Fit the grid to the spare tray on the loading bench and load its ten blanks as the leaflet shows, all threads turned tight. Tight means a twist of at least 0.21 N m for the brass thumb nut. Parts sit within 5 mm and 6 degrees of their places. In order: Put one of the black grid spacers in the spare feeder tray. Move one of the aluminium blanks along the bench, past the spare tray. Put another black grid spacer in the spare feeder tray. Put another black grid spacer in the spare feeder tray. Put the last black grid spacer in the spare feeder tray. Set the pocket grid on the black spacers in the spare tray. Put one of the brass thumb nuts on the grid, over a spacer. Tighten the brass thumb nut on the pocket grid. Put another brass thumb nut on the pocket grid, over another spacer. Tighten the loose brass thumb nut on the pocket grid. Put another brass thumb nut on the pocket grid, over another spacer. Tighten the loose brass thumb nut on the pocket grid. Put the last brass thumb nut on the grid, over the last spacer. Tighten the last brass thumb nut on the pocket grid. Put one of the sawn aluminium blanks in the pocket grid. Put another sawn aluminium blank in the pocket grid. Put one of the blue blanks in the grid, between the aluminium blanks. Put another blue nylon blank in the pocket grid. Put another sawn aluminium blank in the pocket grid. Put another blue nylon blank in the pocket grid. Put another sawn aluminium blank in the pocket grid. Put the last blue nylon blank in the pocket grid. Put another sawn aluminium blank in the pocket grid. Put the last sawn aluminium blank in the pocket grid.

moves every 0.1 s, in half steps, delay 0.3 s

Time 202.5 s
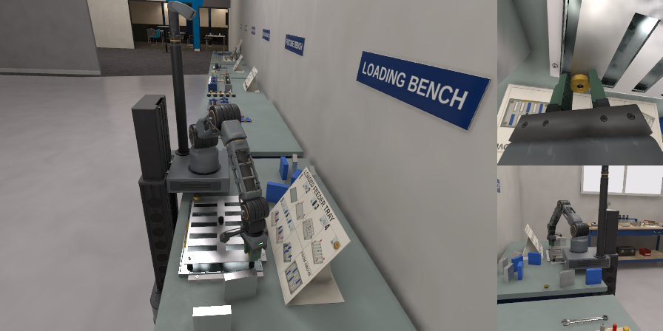C528 R507680424501600500463500593029e478577484

R502500499500614500500
R502500499500614500500
R502500499500614500500
R502502499500616500500
R502502499500616500500
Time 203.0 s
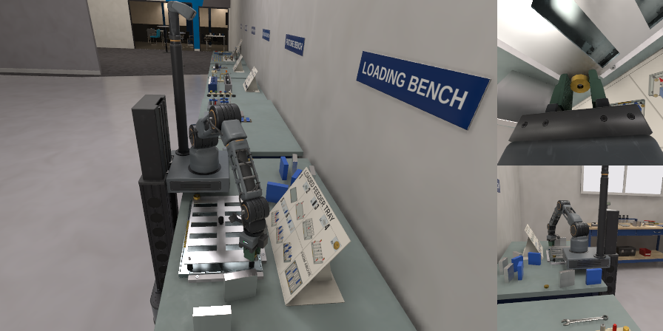C528 R507680424500600499563500578029e478577484

R502502499500614500500
R501502497500614500500
R501502497500616500500
R501502497500616500500
R501502497500614500500
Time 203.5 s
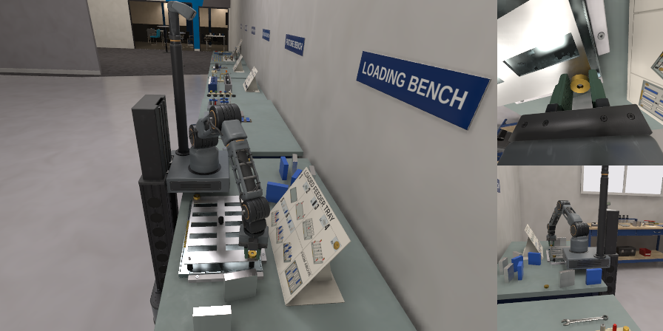C528 R507680425500600500596500473029e478577484

R502502499500614500500
R502502499500616500500
R500502500500614500500
R500502500500614500500
R500502500500608500514
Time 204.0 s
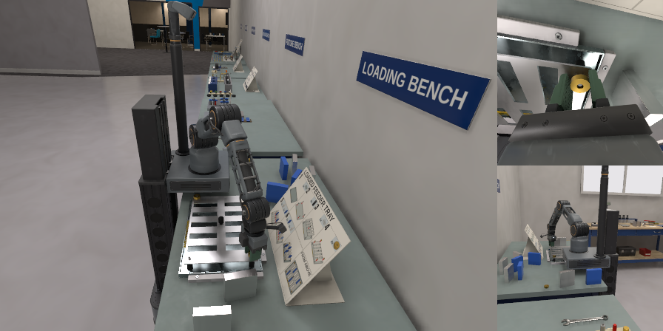C528 R507680424500600500524500403029e479577484

R500502500500570500500
hold
hold
hold
hold
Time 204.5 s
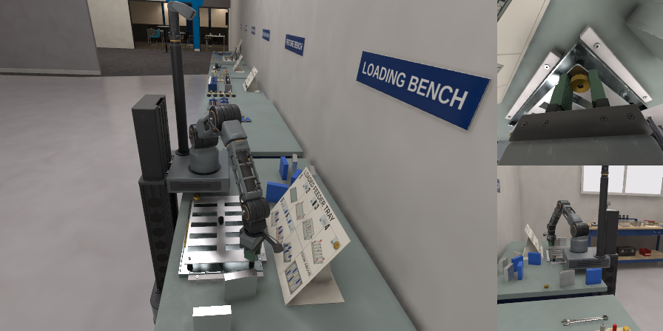C528 R507680424500600500444500417029e478577484

hold
hold
R502498499500454500500
R502498499499406498500
R502498499499388498500
R500500500500386500500
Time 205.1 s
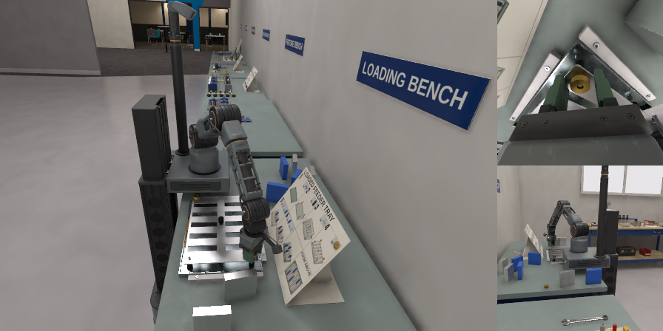C528 R507680424500600500444500417043e479577484

R500500500500384500500
R500500500500384500500
R500500500500386500500
R500500500500386500500
R500500500500386500500
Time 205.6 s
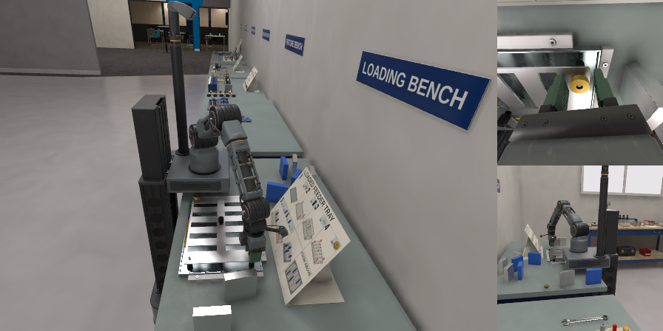C528 R507680424500600500537500407043e478577484

R500500500500384500500
R500500500500384500500
R500500500500386500500
R500500500500386500500
R500500500500384500500
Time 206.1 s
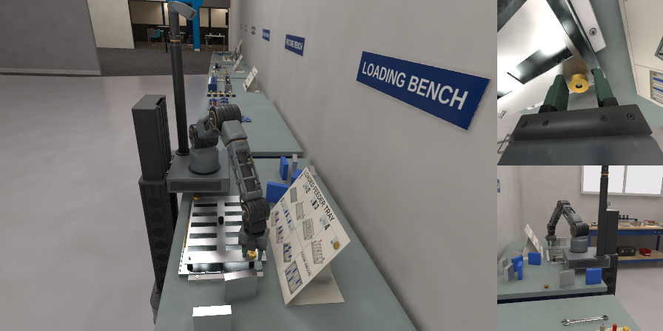C528 R507680424500600500599500486043e478577484

R500500500500384500500
R500500500500386500500
R500500500500386500500
R500500500500384500500
R500500500500384500500
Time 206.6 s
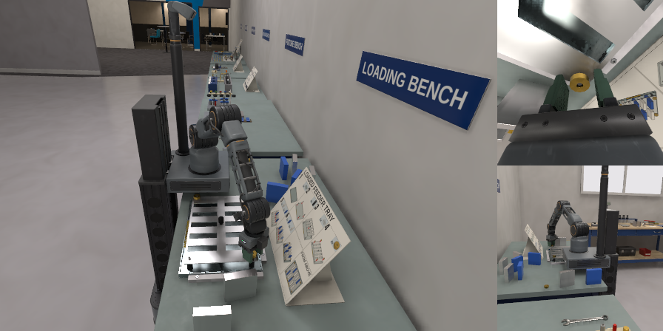C528 R507680424500600500552500585043e479577484

R500500500500386500500
R500500500500386500500
R500500500499384498500
R500498500499384498500
R498498501500386500500
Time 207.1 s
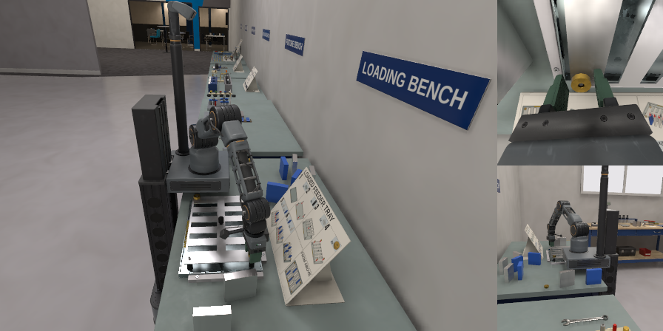C528 R507680424500600500461500592043e479578484

R498500501500386500500
R500500500500394500460
R500500500500432500460
R500500500500474500460
hold
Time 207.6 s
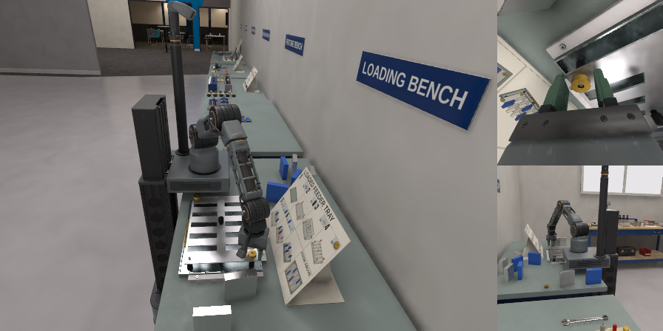C528 R507680424500600500401500511043e478577484

R500500500500500500461
hold
hold
hold
R503500501500548500500
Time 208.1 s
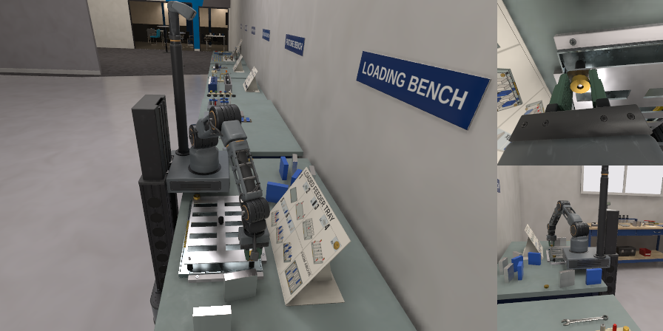C528 R507680424500600500402500481029e478577484

R503500501500594500500
R503500501500614500500
R503500501500616500500
R503500501500616500500
R504500500500618500500
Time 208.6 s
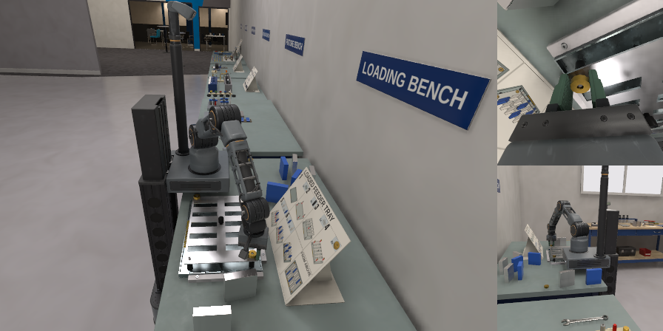C528 R507680424500600500403500524029e478577484

R504500500500616500500
R504500500500616500500
R504500500500616500500
R506500498500618500500
R506500498500616500500
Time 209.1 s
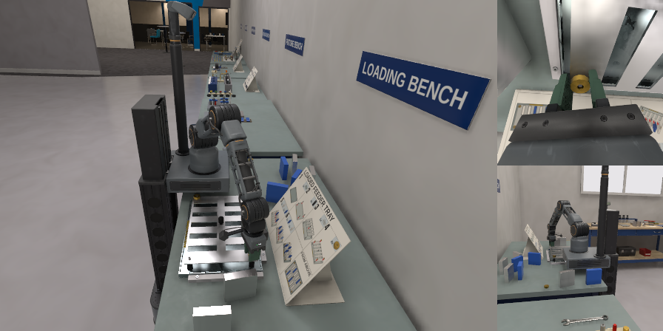C528 R506680424500600500483500598029e478577484

R506500498499616498500
R506500498499618498500
R505500496499618498500
R505500496499616498500
R505500496500616500500
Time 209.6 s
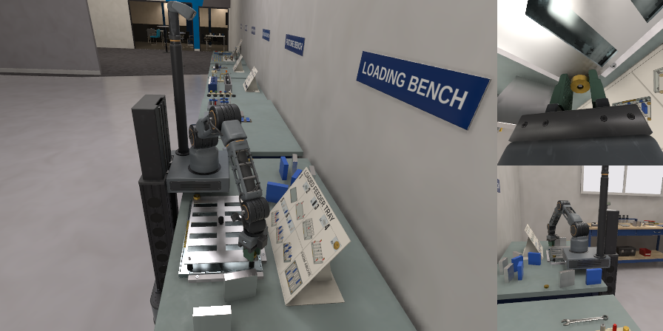C528 R506680425500600500570500571029e478577484

R502500495500616500500
R502500495497616499500
R502500495498618501500
R500500496500618500500
R500500496500616500500
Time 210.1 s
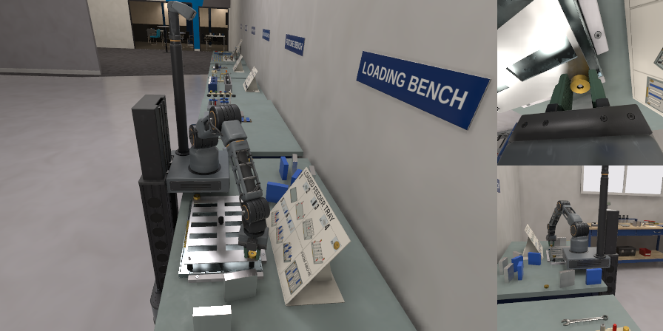C528 R507680425500600500593500464029e478577484

R500500496498618501500
R500500496498616501500
R499500498500618500500
R499500498500616500500
R499500498498608501514
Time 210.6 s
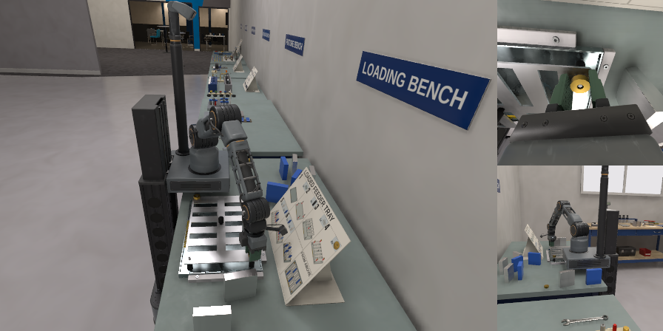C528 R507680424500600500524500403029e479577484

R499500498500568500500
R500500500500526500500
hold
hold
hold
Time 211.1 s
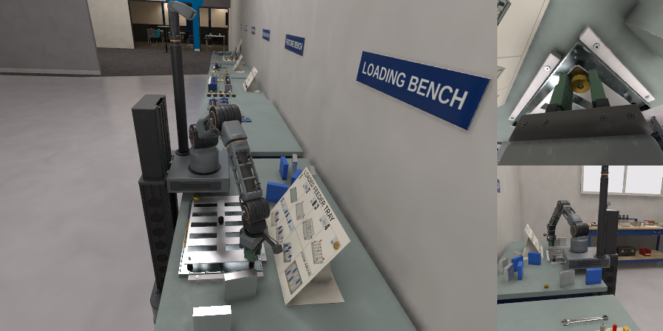C528 R507680424501600500444500417033e478577484

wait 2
R500500500500452500500
R500500500500406500500
R500500500500386500500
R500500500500386500500
R500500500500386500500
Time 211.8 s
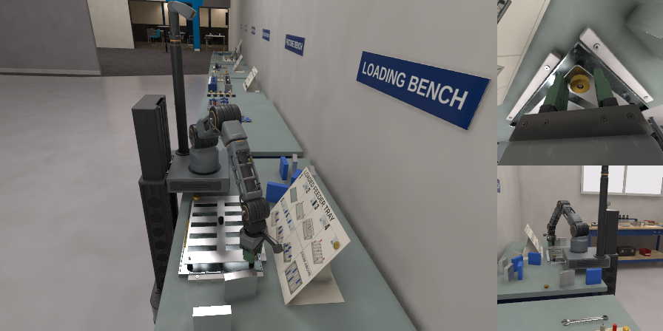C528 R507680424500600500455500411043e478577484

R500500500500384500500
R500500500500386500500
R500500500500386500500
R500500500500386500500
R500500500500384500500
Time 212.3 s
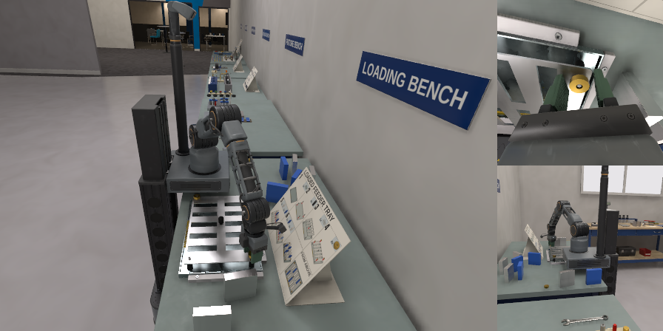C528 R507680424500600500555500417043e479577484

R500500500500384500500
R500500500500386500500
R500500500500384500500
R500500500500384500500
R500500500500386500500
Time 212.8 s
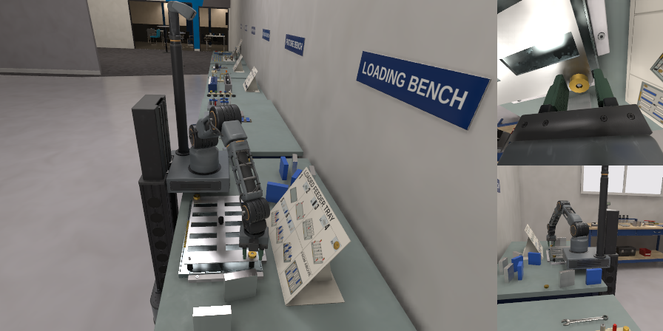C528 R507680424500600500600500507043e479577484

R500500500500386500500
R500500500500386500500
R500500500500384500500
R500500500500384500500
R501500502500384500500
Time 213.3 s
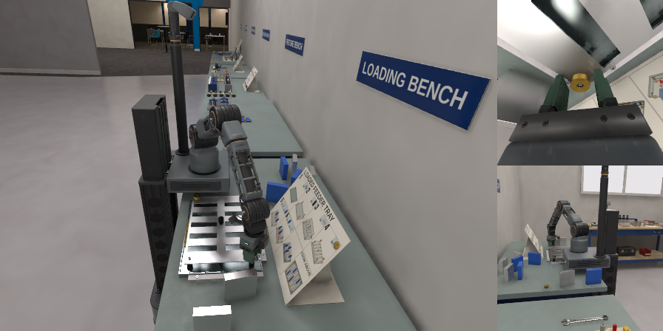C528 R507680424500600500543500590043e478578484

R501500502500386500500
R500498500500386500500
R500498500499386498500
R500500500499384498500
R500500500498384501500
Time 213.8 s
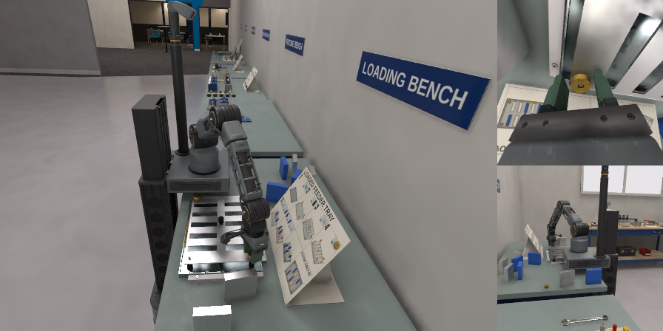C528 R507680424500600500442500582043e479578484

R500500500498392501460
R500500500500432500460
R500500500500476500460
R500500500500496500460
R500500500500500500467
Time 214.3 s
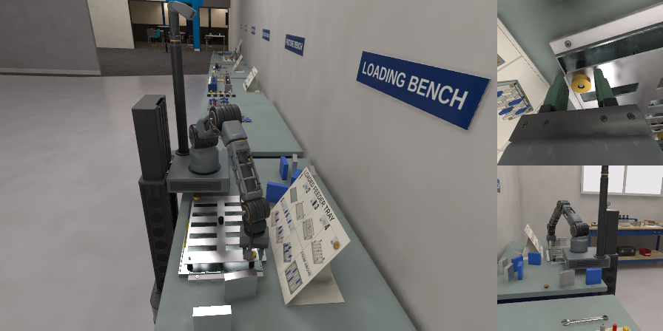C528 R507680424500600500401500485043e479577484

hold
hold
hold
R503500501500548500500
R503500501500594500500
R503500501500614500500
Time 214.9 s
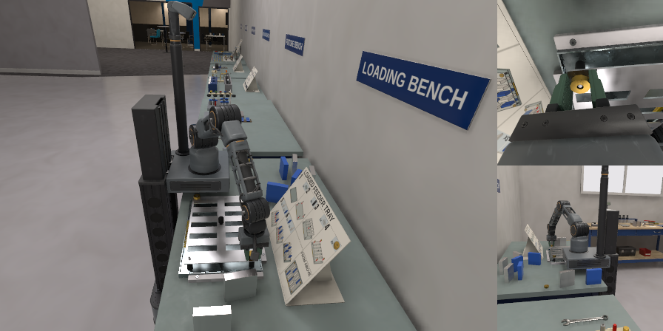C528 R507680424500600500402500480029e479577484

R503500501500616500500
R503500501500618500500
R503500501500618500500
R504500500500616500500
R504500500500616500500
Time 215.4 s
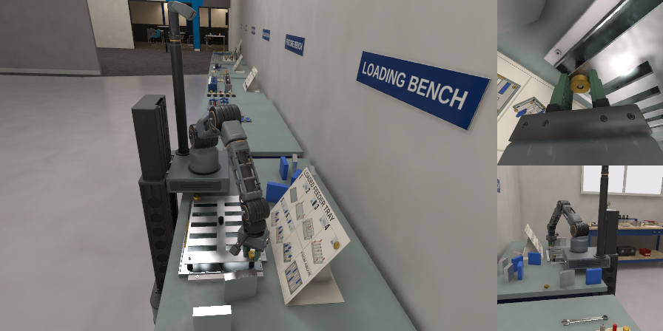C528 R507680424500600500415500552029e478577484

R504500500499616498500
R504500498499618498500
R504500498500616500500
R506500498500616500500
R506500498499616498500
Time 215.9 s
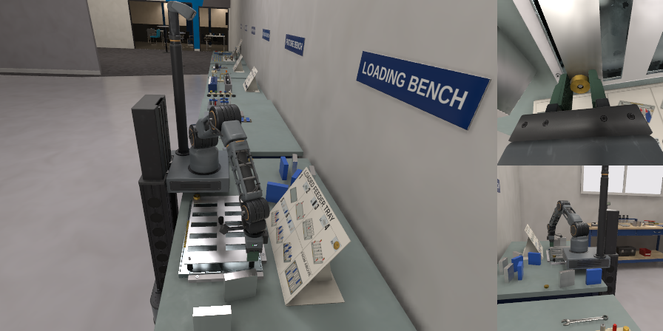C528 R506680424500600500515500599029e478577484

R506500498499616498500
R503500497499616498500
R503500497500618500500
R503500497500618500500
R502500495498616501500
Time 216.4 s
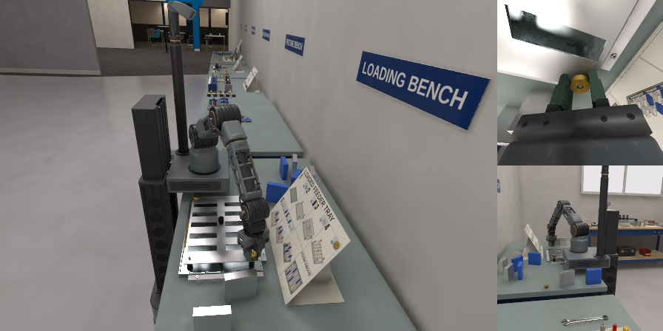C528 R507680425500600500589500546029e478577484

R500500496498618501500
R500500496498618501500
R501500497500616500500
R501500497500616500500
R501500497500616500500
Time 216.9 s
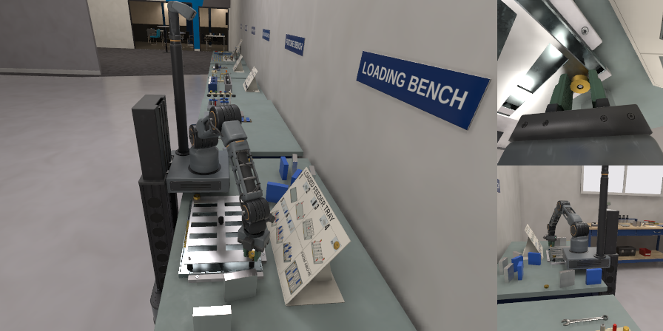C528 R507680425500600500583500445029e479578484

R499500498500616500500
R499500498500616500500
R499500498500608500514
R500500500500568500500
R500500500500526500500
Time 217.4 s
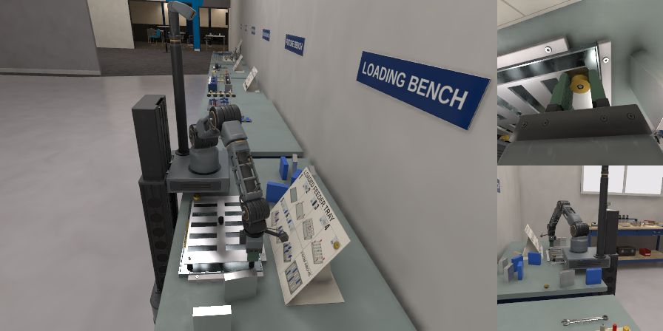C528 R507681424501600500493500400029e479578484

hold
R500500500500500500500
hold
hold
hold
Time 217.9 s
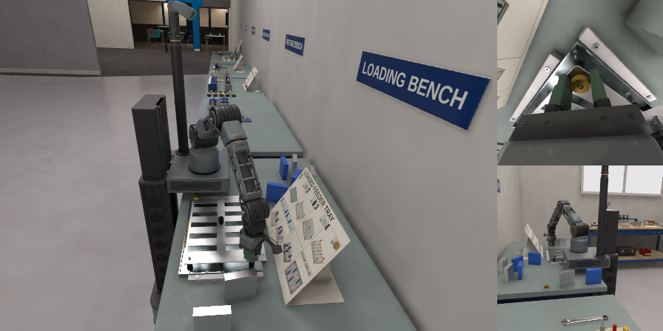C528 R507681424501600500444500417036e478577484

R500500500500452500500
R500500500500406500500
R500500500500388500500
R500500500500386500500
R500500500500384500500
R500500500500384500500
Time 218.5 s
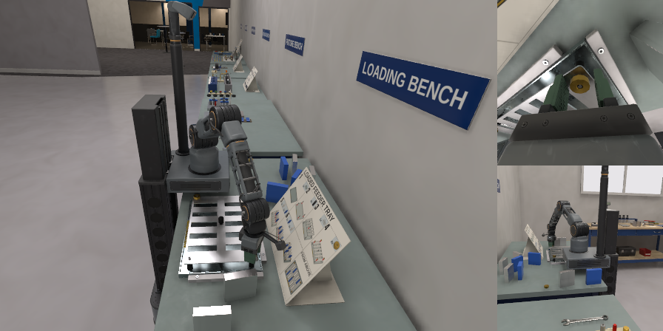C528 R507681424501600500474500403043e478578484

R500500500500386500500
R500500500500384500500
R500500500500386500500
R500500500500384500500
R500500500500386500500
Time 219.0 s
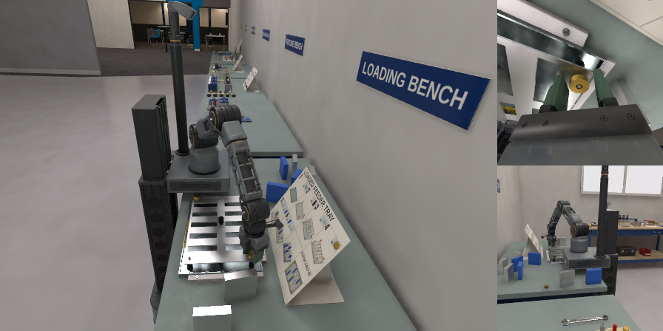C528 R507681424500600500572500430043e479578484

R500500500500386500500
R500500500500384500500
R501500502500384500500
R501500502500386500500
R500498500500386500500
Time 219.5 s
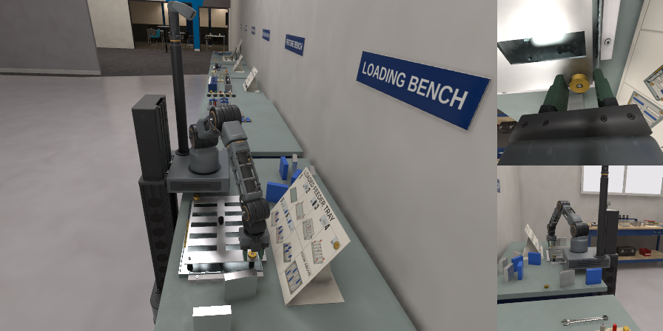C528 R507681424500600500596500528043e479578484

R500498500500384500500
R500500500500386500500
R500500500500386500500
R500500500500384500500
R500500500500384500500
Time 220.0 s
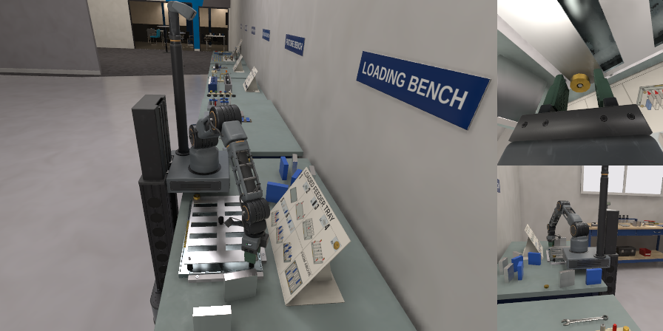C528 R507680424500600500513500599043e479578484

R500500500500384500500
R500500500500384500500
R500500500500386500500
R500500500500386500500
R500500500500392500460
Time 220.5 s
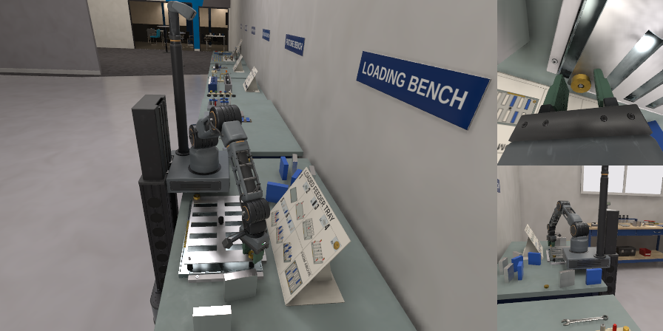C528 R507681424500600500426500568043e479578484

R500500500500434500460
R500500500500474500460
hold
R500500500500500500464
hold
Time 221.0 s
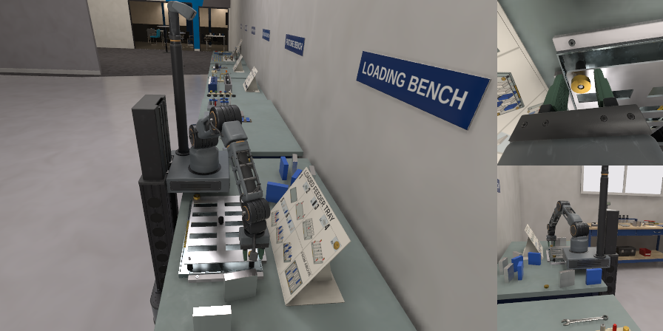C528 R507681424500600500402500483043e479578484

hold
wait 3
R501500502499548498500
R503500501499594498500
R503500501500614500500
R503500501500618500500
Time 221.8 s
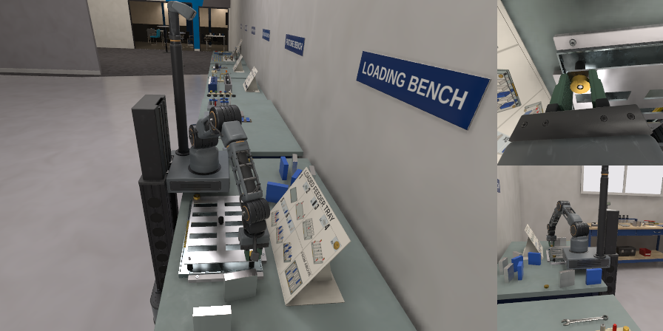C528 R507681424500600500402500480029e479578484

R503500501500618500500
R503500501500616500500
R503500501500616500500
R504500500500616500500
R504500500500616500500
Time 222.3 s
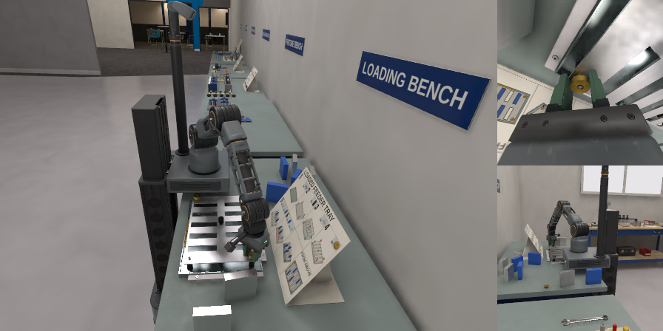C528 R507681424500600500428500570029e479578484

R504500498499616498500
R504500498499616498500
R504500498500616500500
R504500498500618500500
R504500498499616498500
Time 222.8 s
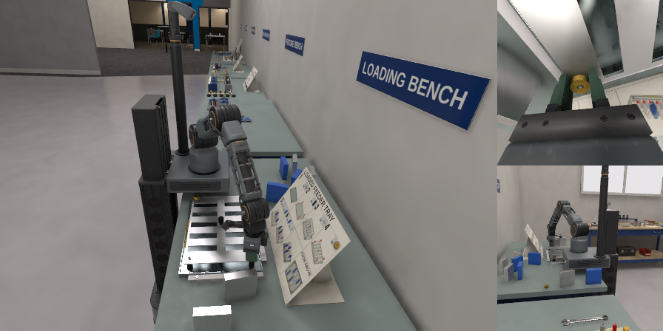C528 R506681424500600500525500597029e478578484

R503500497499616498500
R503500497500616500500
R503500497500618500500
R500500496500618500500
R500500496498618501500
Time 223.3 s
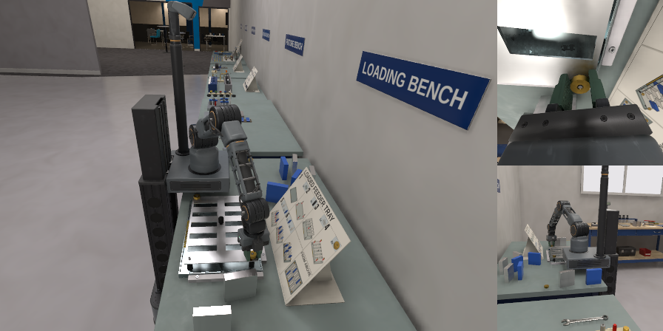C528 R507681425500600500596500526029e478578484

R500500496498616501500
R500500496500616500500
R501500497500616500500
R499500498500616500500
R499500498500616500500
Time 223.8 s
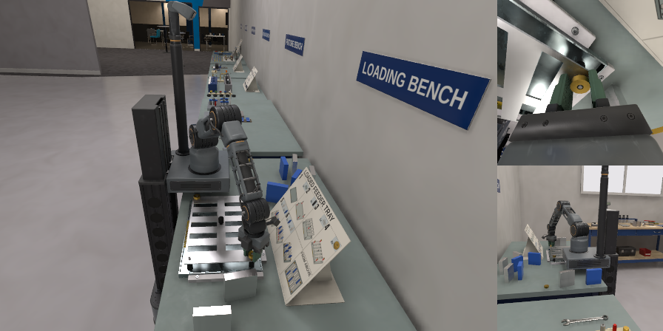C528 R507681425500600500570500429029e479578484

R499500498500616500500
R499500498500608500514
R499500498500568500500
R500500500
R500500500500504500500
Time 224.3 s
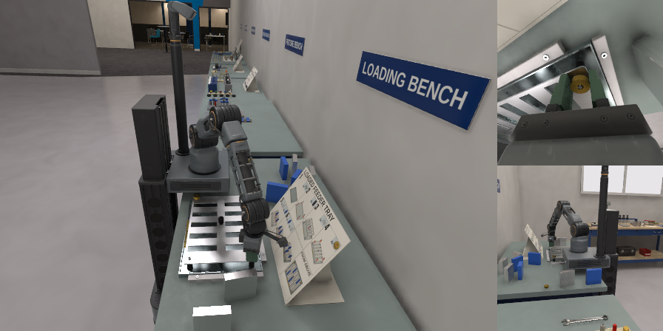C528 R507681424501600500472500404029e479578484

hold
hold
hold
hold
R500500500500452500500
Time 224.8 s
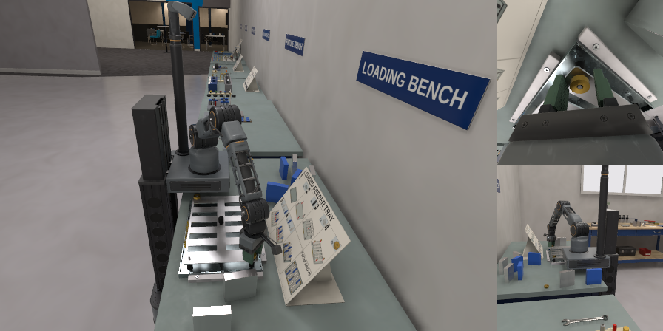C528 R507681424501600500444500417043e478578484

R500500500500404500500
R500500500500384500500
R500500500500384500500
R500500500500384500500
R500500500500384500500
R501500502500384500500
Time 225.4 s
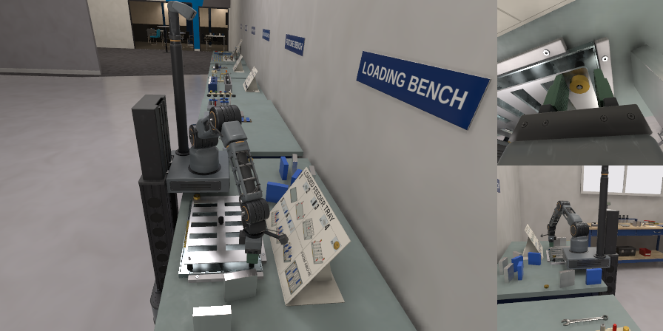C528 R507681424501600500506500400043e479578484

R501500502500382500500
R500498500500384500500
R500498500500384500500
R500500500500384500500
R500500500500384500500
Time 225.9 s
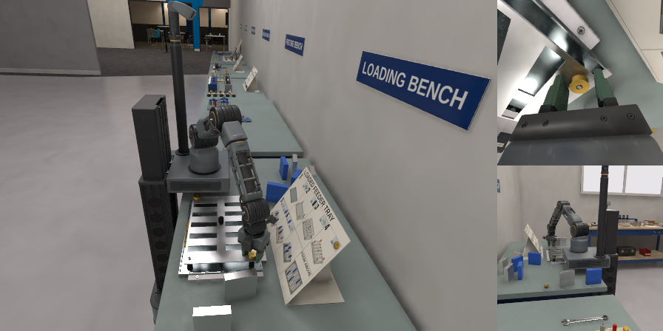C528 R507681424500600500591500458043e479578484

R500500500500384500500
R500500500500384500500
R500500500500384500500
R500500500500384500500
R500500500500382500500
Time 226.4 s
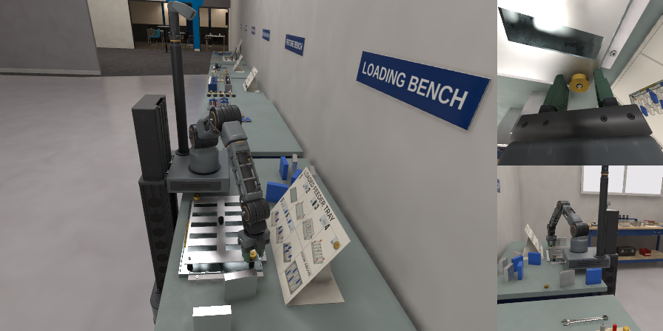C528 R507681424500600500580500560043e479578484

R500500500500384500500
R500500500500384500500
R500500500500384500500
R500500500500382500500
R500500500500390500460
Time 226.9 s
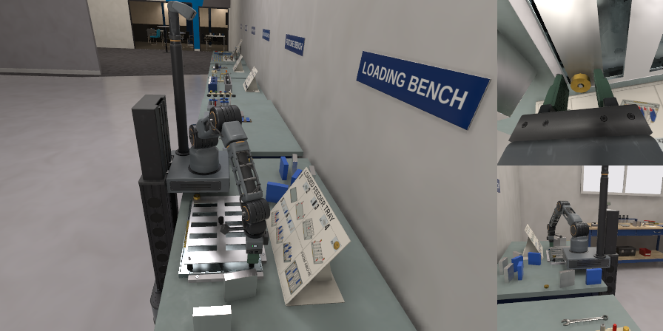C528 R507681424500600500487500599043e479578484

R500500500500432500460
R500500500500474500460
hold
hold
R499500503500502500463
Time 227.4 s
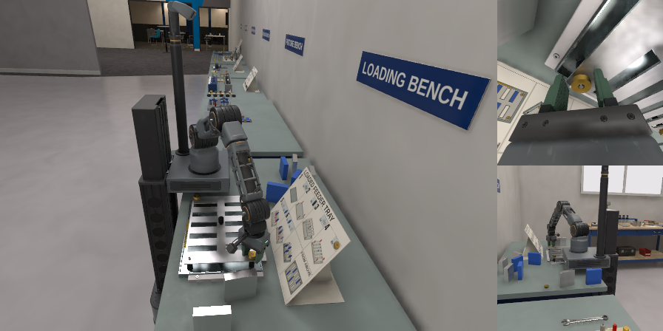C528 R507681424500600500417500556043e479578484

R502500499
hold
hold
hold
R502500499499546498500
R502500499499592498500
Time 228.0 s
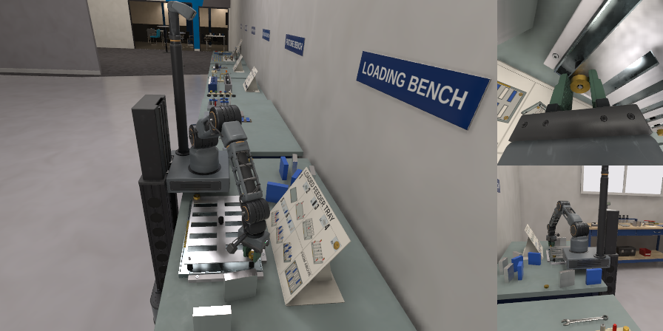C528 R507681424500600500417500556029e479578484

R502500499500614500500
R502500499500614500500
R502500499500614500500
R502500499500614500500
R502500499500616500500
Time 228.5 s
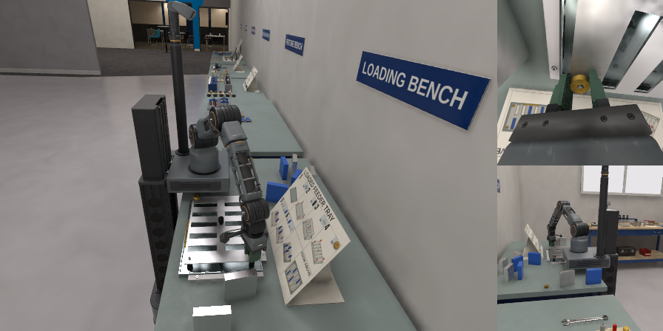C528 R507681424500600500466500594029e479578484

R502500499500616500500
R502500499500614500500
R502500499500616500500
R502500499500616500500
R502500499500614500500
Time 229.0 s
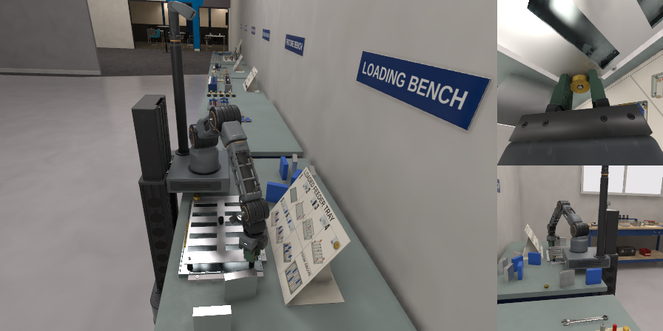C528 R507681424500600500564500577029e478578484

R502500499500616500500
R501500497500616500500
R501500497500614500500
R501500497500614500500
R501500497500614500500
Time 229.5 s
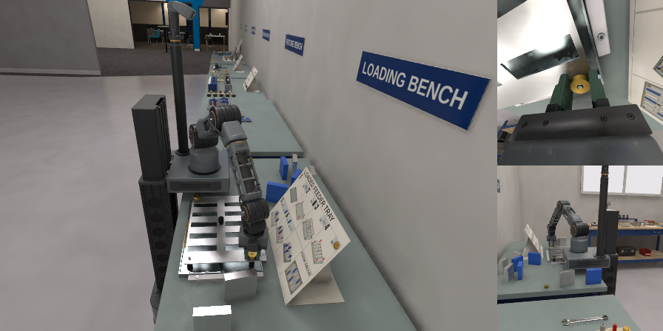C528 R507681425501600500598499482029e478578484

R501500497500616500500
R502498499500616500500
R502498499500606500500
R502498499500566500500
R502498499500528500500
